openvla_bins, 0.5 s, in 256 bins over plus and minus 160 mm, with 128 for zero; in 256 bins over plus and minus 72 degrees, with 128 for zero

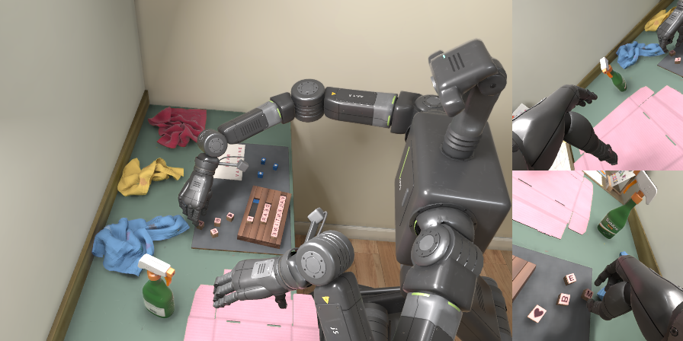R -160 134 1220, -8 71 70, -38 63 -68, 15, tips 15 26 125, 15 68 126, 6 43 74, -10 41 66, -21 39 60. L -7 239 812, -8 71 70, 97 21 -10, 96, tips 15 12 123, 21 -106 124, 4 -106 125, -13 -107 122, -28 -104 102. Base. Camera 1014, 8 -71 -70

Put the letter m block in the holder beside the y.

127 139 139 128 128 128 40 128 128 128 128 128 128 128 128 128 128 128 128 128 128 128 128 128 128 128 128 128 255 128 128 128 128 128 128 128 128 128 128 128 128 128 128 128 128 128 128
